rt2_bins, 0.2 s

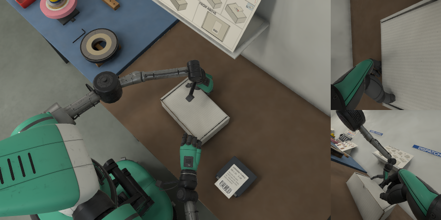R 445 -103 144, 56 50 -66, 48 46 75, 8, tips 15 31 126, 22 67 129, 5 42 114, -11 45 116, -26 50 107. L 654 55 69, -10 48 -87, -55 70 45, 70, tips 13 -1 124, 21 -87 126, 4 -85 125, -13 -81 122, -28 -83 109. Base. Camera 274 -328 1183, 17 34 -92, 74 -67 -11

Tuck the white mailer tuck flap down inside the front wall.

0 128 128 128 128 128 128 93 128 109 125 126 141 125 128 131 110 129 128 100 131 121 100 128 128 128 128 128 128 109 128 128 128 128 128 128 128 128 128 128 128 128 128 128 128 128 128 128
